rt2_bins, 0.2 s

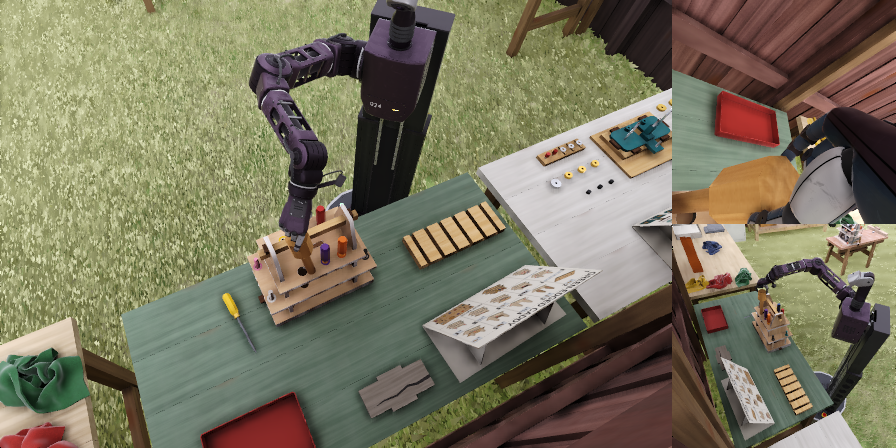R 645 -64 422, 6 -10 -99, 99 16 5, 33, tips 14 8 105, 12 68 105, 5 38 52, -8 36 47, -18 35 42. Base. Camera 1057 163 1300, -47 -16 -87, -34 94 1

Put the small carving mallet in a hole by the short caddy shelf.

0 128 128 128 128 128 128 197 128 128 128 128 128 128 128 128 128 128 128 128 128 128 128 128 128 128
